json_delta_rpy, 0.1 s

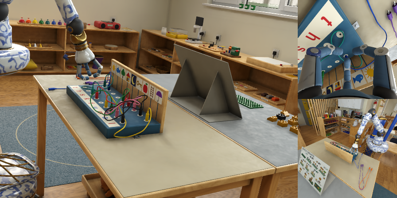R 344 -349 831, 37 -7 -93, 93 5 37, 26, tips 0 -21 132, 19 11 133, -18 10 133. Base. Camera -654 -1544 1244, 73 61 -30, 66 -74 12

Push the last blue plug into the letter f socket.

{"arm": {"position": {"x": -7.7, "y": 12.8, "z": 0.5}, "rotation": {"roll": 1.1, "pitch": 5.6, "yaw": -1.4}, "grip": 0.19}}
